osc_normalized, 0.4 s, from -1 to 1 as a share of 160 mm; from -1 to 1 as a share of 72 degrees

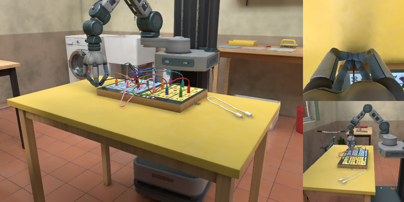R 464 -262 41, 0 0 -100, -60 80 0, 11, tips 0 -12 153, 9 0 153, 0 18 156, -18 0 157. Base. Camera 1447 556 349, -84 -44 -31, -46 89 -1

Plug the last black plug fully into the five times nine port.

[-0.002, 0.000, 0.033, 0.000, 0.000, 0.000, 1.00, 0.000, 0.000, 0.000, 0.000, 0.000, 0.000, 0.000, 0.000, 0.000, 0.000, 0.000, 0.000, 0.000, 0.000, 0.000]
